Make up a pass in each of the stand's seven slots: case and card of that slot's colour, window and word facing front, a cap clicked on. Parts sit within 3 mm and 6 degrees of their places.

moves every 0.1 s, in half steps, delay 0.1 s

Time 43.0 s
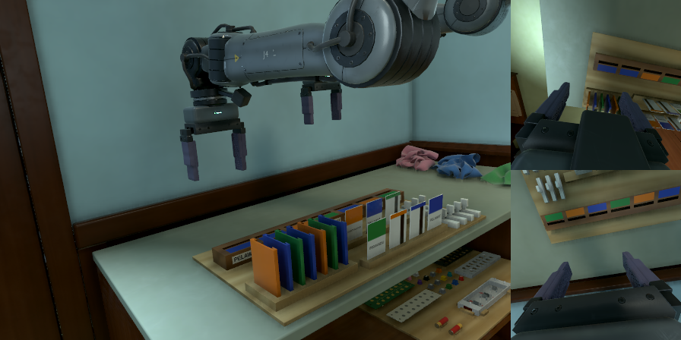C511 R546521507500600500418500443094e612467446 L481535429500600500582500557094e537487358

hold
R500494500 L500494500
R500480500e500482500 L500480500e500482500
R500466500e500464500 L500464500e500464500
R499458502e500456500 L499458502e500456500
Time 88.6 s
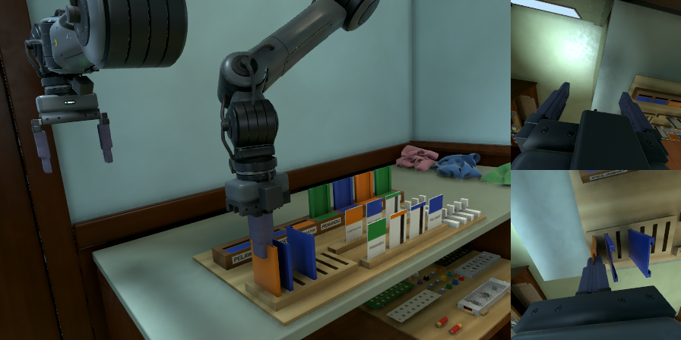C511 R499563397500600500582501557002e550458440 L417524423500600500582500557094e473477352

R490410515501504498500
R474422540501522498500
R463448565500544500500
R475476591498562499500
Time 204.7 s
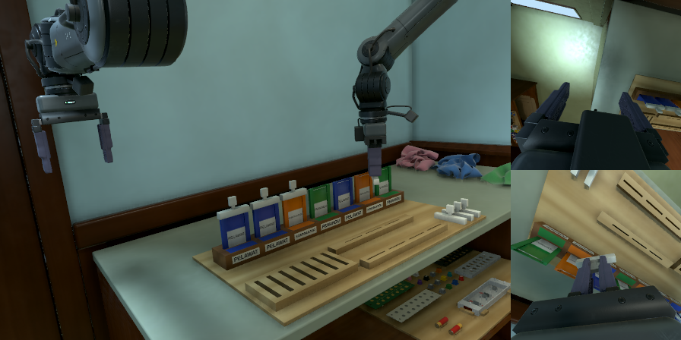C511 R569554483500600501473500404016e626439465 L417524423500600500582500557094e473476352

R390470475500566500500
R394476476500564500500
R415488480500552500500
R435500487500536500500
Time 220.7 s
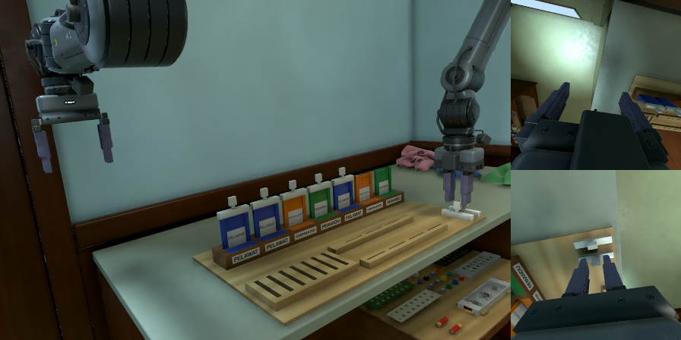C511 R619575472500600500557500418028e645435455 L417524423500600500582500557094e473477352

R500524500500502500500
R500516500500502500472
R500508500
hold
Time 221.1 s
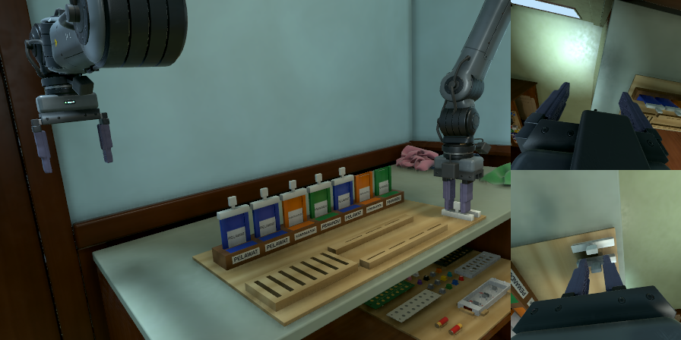C511 R619580472500600500557500418028e642440454 L417524423500600500582500557094e473477352

hold
hold
hold
R500498500
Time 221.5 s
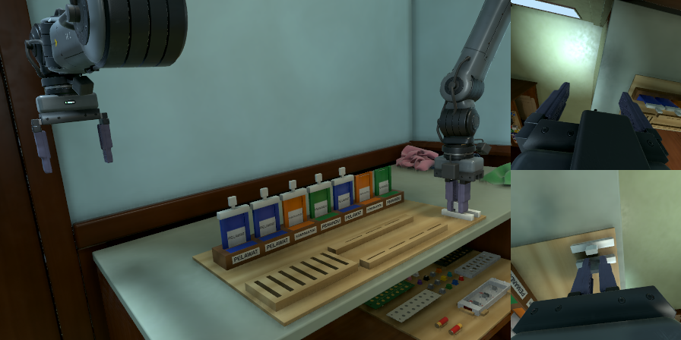C511 R619580472500600500557500418016e642440454 L417524423500600500582500557094e473477352

R499486502500502500500
R497470503500508500500
R487454510500524500500
R473442516500542500500
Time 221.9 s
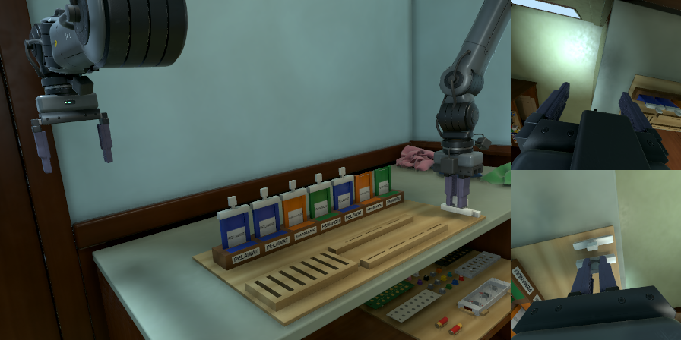C511 R619575472500600500552500415016e643437454 L417524423500600500582500557094e473477352

R451440527500558500500
R433442535499568502500e496478517
R418446544499574502500
R410452550500578500500
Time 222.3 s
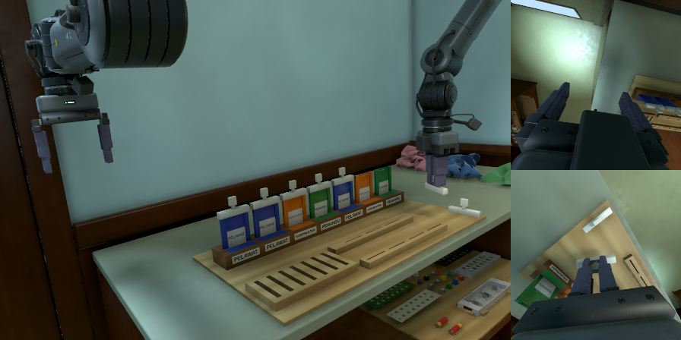C511 R607562479500600500509500400016e645431457 L417524423500600500582500557094e473477352

R406460549498580499500
R405462550500582500500
R406464552500580500500
R410468550500576500500
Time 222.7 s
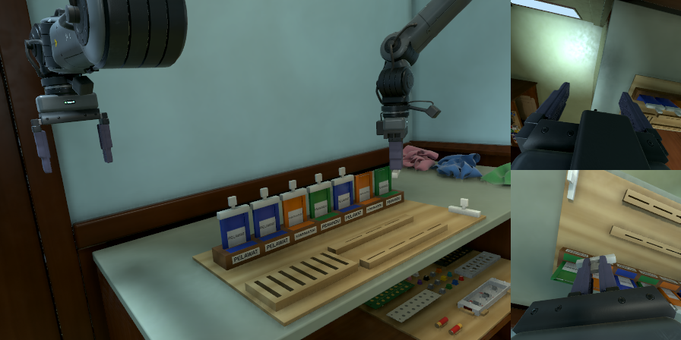C511 R586552490500600500449500414016e638434461 L417524423500600500582500557094e473477352

R424478540500560500500
R443490530500542500500
R466502518500524500500
R485510508
